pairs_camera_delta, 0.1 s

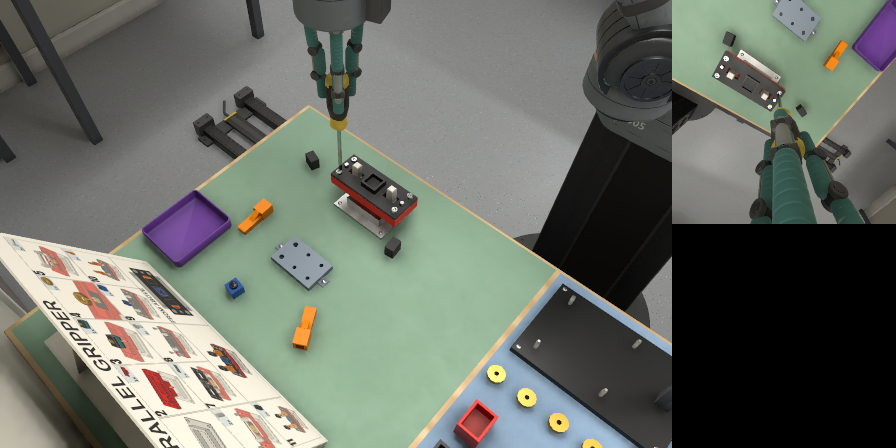R 2 -189 827, 3 58 82, -83 47 -30, 31. Base. Camera 809, -3 -57 -82

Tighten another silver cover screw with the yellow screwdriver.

position x=+0 y=+3 z=+4 rotation rx=+0.7 ry=+14.7 rz=+20.5 grip=-9 | base forward=+0 left=+0 turn_left=+0.0
